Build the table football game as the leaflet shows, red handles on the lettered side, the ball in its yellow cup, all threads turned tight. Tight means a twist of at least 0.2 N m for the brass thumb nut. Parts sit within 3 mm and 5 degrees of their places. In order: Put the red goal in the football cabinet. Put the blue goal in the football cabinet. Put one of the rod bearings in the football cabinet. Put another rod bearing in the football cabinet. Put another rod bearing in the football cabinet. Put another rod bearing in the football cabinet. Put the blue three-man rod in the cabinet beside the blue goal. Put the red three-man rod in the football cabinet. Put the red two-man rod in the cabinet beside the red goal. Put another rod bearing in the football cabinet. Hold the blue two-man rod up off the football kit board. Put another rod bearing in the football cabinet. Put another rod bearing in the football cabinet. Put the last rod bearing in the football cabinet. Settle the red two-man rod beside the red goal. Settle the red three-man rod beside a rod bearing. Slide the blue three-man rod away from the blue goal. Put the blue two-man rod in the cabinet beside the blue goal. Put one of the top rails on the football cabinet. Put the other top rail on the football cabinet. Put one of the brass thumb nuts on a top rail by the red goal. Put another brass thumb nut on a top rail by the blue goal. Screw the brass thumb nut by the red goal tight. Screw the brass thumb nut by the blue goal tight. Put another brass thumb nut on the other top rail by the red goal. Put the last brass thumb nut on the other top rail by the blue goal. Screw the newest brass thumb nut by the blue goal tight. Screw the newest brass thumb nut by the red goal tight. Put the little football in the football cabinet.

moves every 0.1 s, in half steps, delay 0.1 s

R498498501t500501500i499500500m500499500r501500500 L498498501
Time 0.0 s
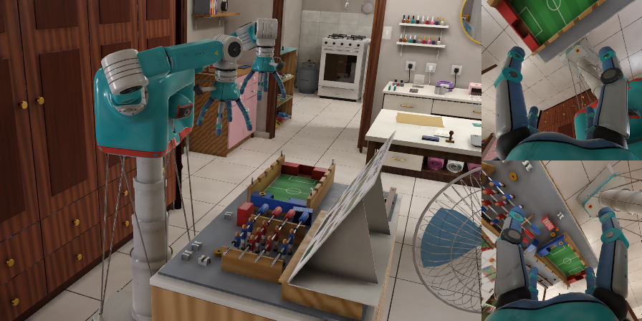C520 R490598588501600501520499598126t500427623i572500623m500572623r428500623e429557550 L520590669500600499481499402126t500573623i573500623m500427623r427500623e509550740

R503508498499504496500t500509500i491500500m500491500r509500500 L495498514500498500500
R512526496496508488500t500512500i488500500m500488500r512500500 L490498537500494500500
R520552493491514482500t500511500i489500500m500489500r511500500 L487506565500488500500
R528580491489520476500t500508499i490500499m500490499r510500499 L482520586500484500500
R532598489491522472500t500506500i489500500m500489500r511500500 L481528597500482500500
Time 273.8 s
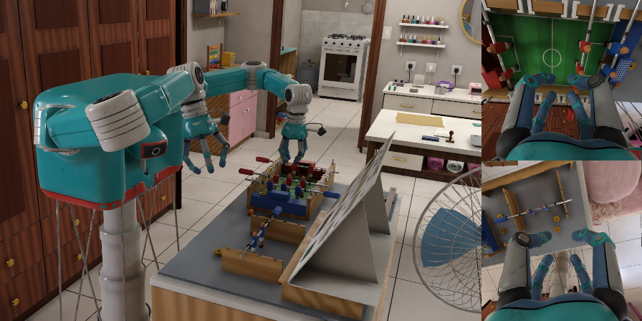C520 R480608525527595486404525486044t500471623i529500623m500529623r471500623e441565465 L545637629499600501545501411030t500521623i521500623m500479623r478500623e514581694

R425498424510514513500 L494532482499516498500
R425498424510512513500 L496516495
R427498423510512513500
R427498423508512514500
R427500423508512514500
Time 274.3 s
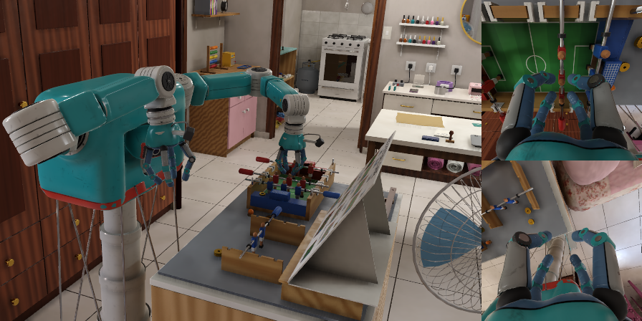C520 R460608504515599493401515500044t500471623i529500623m500529623r471500623e411567450 L544643623500600500538500408030t500521623i522500623m500479623r478500623e517585690

R425500421508512514500
R430508427505506514500
R439524436504494512500
R455538454502480509500
R475546474501470504500
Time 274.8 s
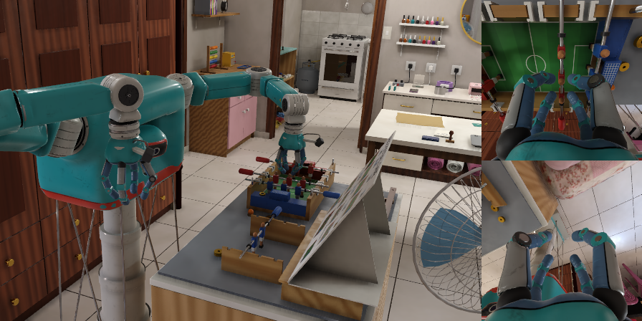C520 R441611485502600499400502506044t500471623i529500623m500529623r471500623e377564451 L544643623500600500539500408030t500521623i522500623m500479623r478500623e517585690

R490548490500464503500
R498548497498464501500
R500546500500466500500
R498542501500468500500
R498530501499476498500
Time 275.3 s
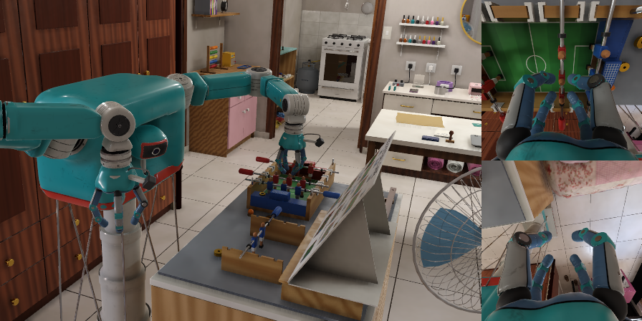C520 R438624481500600500403500475044t500471623i529500623m500529623r471500623e372565452 L544643623500600500539500408030t500521623i522500623m500479623r478500623e517585690

R498512501499488498500
hold
hold
hold
L498514501
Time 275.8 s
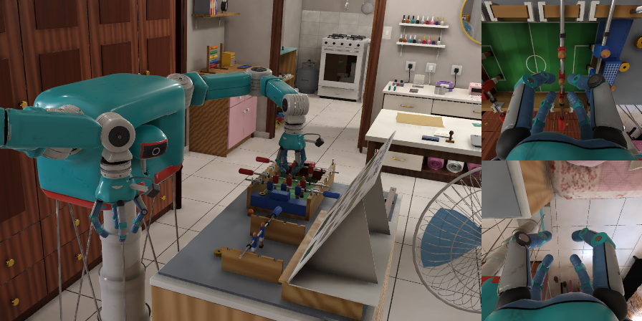C520 R438628482500600500407500464044t500471623i529500623m500529623r471500623e372566452 L544643623500600500539500408030t500521623i522500623m500479623r478500623e517585690

L497532502501502502500
L497538502
L498534501
L498520501
hold
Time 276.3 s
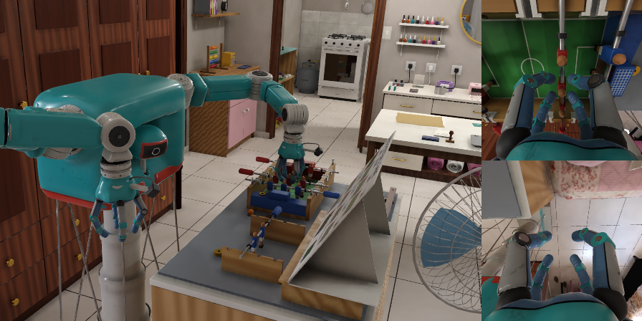C520 R438628482500600500407500464044t500471623i529500623m500529623r471500623e372566452 L543651623499600501538501407030t500521623i522500623m500479623r478500623e517588690

hold
Lt500496500i496500500m500504500r505500500
Li495500500m500505500
Lt500495500i495500500m500505500r506500500
Lt500495500i495500500m500506500r506500500
Lt500495500i495500500m500505500r506500500
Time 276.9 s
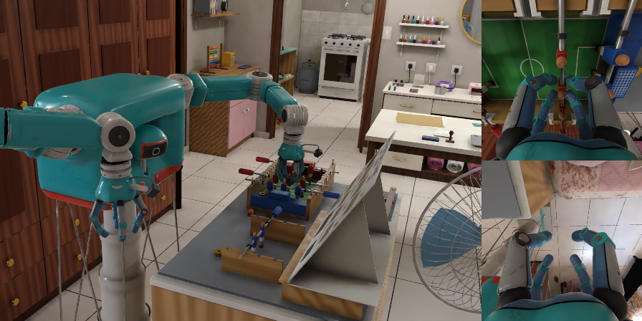C520 R438628482500600500407500464044t500471623i529500623m500529623r471500623e372566452 L543651623499600501538501407021t500517623i517500623m500483623r483500623e517589690

Lt500497500i495500500m500506500r506500500
Lt500498499i496500498m500504498r505500498
Lt500494497i491500495m500509495r509500495
Lt500491495i486500492m500514492r514500491
Lt500491495
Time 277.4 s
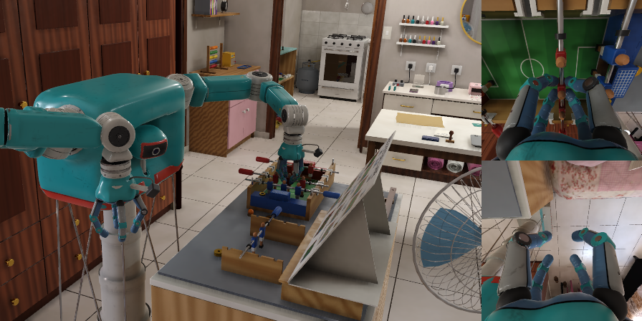C520 R438628482500600500407500464044t500471623i529500623m500529623r471500623e372566452 L543651623499600501538501407016t500515623i515500623m500486623r486500624e517589690

L499494498
L499478498r513500493
L501462504
L508462521
L514474535500502500500
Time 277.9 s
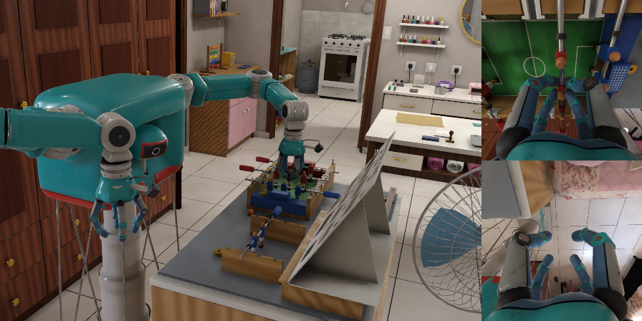C520 R438628482500600500407500464044t500471623i529500623m500529623r471500623e372566452 L544647624500600501538501407015t500514623i515500623m500486623r486500623e517587690

L515498536
L510516527502498499500
L504514515
hold
L498498501
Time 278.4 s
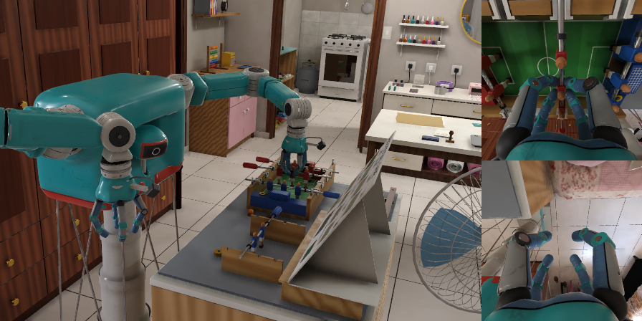C520 R438628482500600500407500464044t500471623i529500623m500529623r471500623e372566452 L547647631500600501538501408015t500514623i515500623m500486623r486500623e514586694

hold
L500500500
L497508500501502504500
L497516500502502506500
L498518501
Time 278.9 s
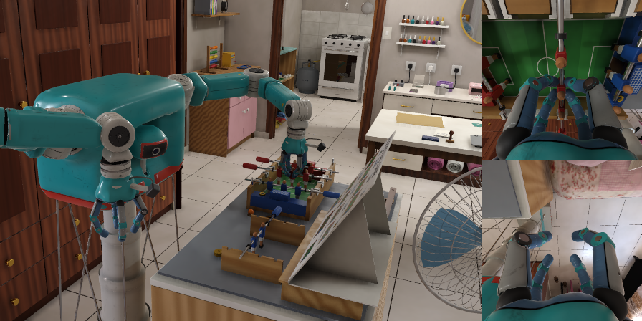C520 R438628482500600500407500464044t500471623i529500623m500529623r471500623e372566452 L547649631498600502537502407015t500514623i515500623m500486623r486500623e515587694

L498516501
L498514501
L497512500
hold
L500500500
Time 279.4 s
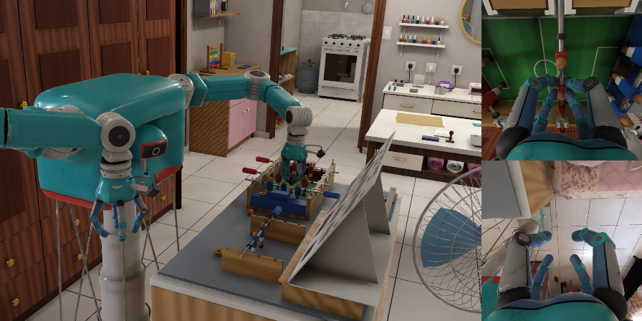C520 R438628482500600500407500464044t500471623i529500623m500529623r471500623e372566452 L546654631498600502537503407015t500514623i515500623m500486623r486500623e515589693

hold
hold
Lt500494497i491501495m500510495r510501495
Lt500498499i497500499m500503499r503500499
Lt500501500i501500500m500499500r499500500
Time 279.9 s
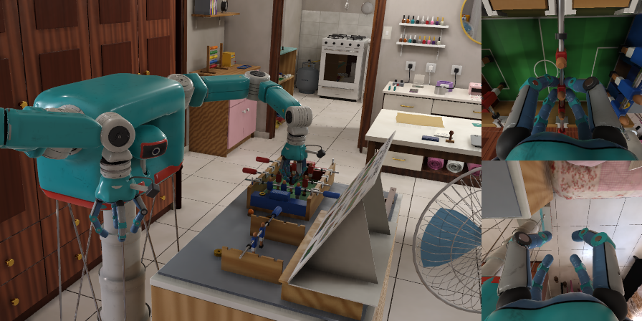C520 R438628482500600500407500464044t500471623i529500623m500529623r471500623e372566452 L547654631498600502537503407015t500514623i515500623m500486623r486500623e515589693

Lt500502500i502500500m500498500r498500500
Lt500503500i503500500m500497500r497500500
Lt500504500i504500500m500496500r496500500
Lt500507500i507500500m500493500r493500500
Lt500505500i505500500
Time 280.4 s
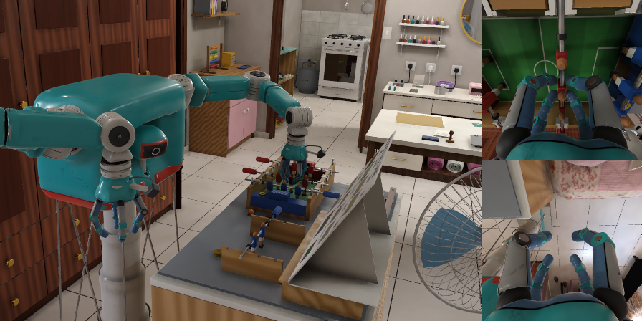C520 R438628482500600500407500464044t500471623i529500623m500529623r471500623e372566452 L547654631498600502537503407024t500519623i519500623m500482623r482500623e515589693

hold
hold
L498494501
L498478501
L500460500
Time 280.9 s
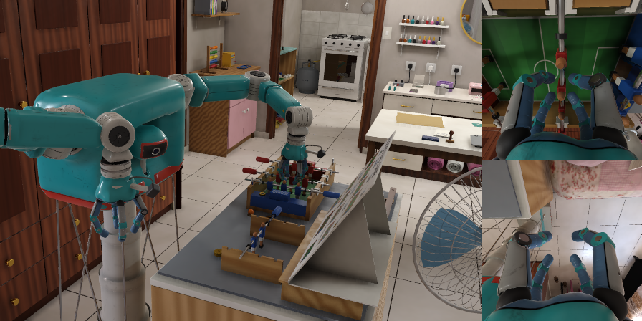C520 R438628482500600500407500464044t500471623i529500623m500529623r471500623e372566452 L546653631498600502537503407033t500523623i523500623m500477623r477500623e515589693

L499450498
L496450498
L496448491e502474493
L493450480500498500500m500501500r501500500
L481460454499496498500t500497499i495500498m500506498r506500498
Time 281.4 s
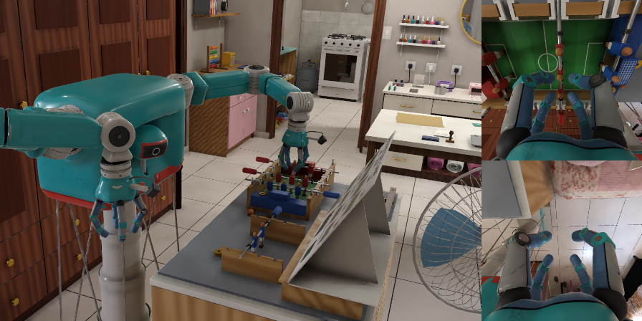C520 R438628482500600500407500464044t500471623i529500623m500529623r471500623e372566452 L546641629498600502537503407033t500523623i523500623m500477623r477500623e515584693

L470476430499494498500t500499500i499500500m500501500r501500500
L465492416498494497500t500497499i496500499m500505498r505500498
L466506418t500501501i502500501m500499501r499500501
L476524445497502500500t500500501i501500501m500498501r498500501
L488534474497506500500t500501501
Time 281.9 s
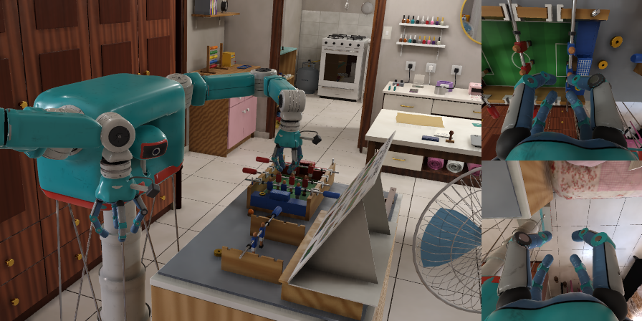C520 R438628481500600500407500464044t500471623i529500623m500529623r471500623e372566452 L538638610500600501541501409028t500521623i521500622m500480622r480500622e521584682

L495524494499506498500
L497508500
hold
hold
L500514500500498500500
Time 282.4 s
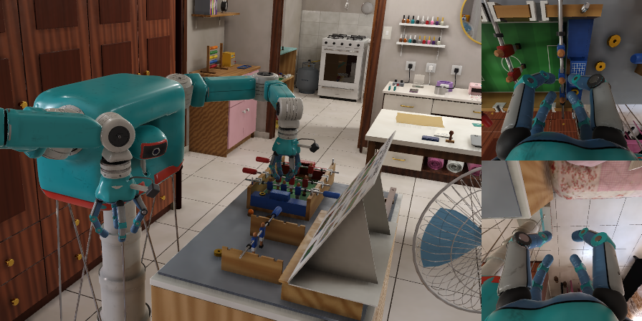C520 R438628482500600500407500464044t500471623i529500623m500529623r471500623e372566452 L538643608500600500538500407030t500522623i522500623m500478623r478500623e522587680

L500532500500496500500
L500538500
L500532500500498500500
L498518501
L498506501
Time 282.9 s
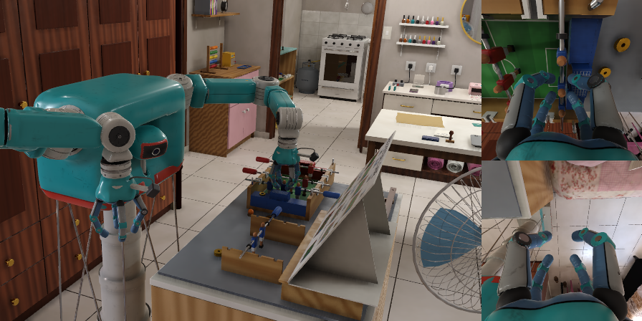C520 R438628482500600500407500464044t500471623i529500623m500529623r471500623e372566452 L538651608500600500540500408030t500522623i522500623m500478623r478500623e522591679

hold
Lt500496500i496500500m500505500r505500500
Lt500495500i495500500
Lt500495500i495500500m500506500r505500500
Lt500495500i494500500m500506500r505500500
